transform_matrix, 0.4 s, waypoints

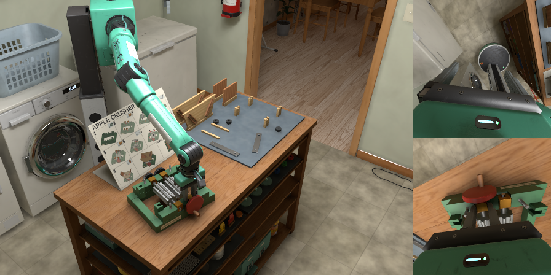R 247 -921 84, -3 6 -100, -89 -45 0, 26. L 352 278 429, -1 0 -100, 0 -100 0, 110. Base. Camera 69 -2018 1138, 18 80 -58, 98 -22 0
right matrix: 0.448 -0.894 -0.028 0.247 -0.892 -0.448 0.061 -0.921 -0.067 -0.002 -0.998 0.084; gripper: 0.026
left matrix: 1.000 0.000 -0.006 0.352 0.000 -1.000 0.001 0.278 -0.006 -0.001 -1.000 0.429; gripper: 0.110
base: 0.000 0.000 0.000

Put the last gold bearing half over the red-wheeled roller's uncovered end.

right matrix: 0.449 -0.893 -0.026 0.247 -0.891 -0.450 0.056 -0.921 -0.062 -0.002 -0.998 0.082; gripper: 0.012
left matrix: 1.000 0.001 0.000 0.352 0.001 -1.000 0.001 0.279 0.000 -0.001 -1.000 0.429
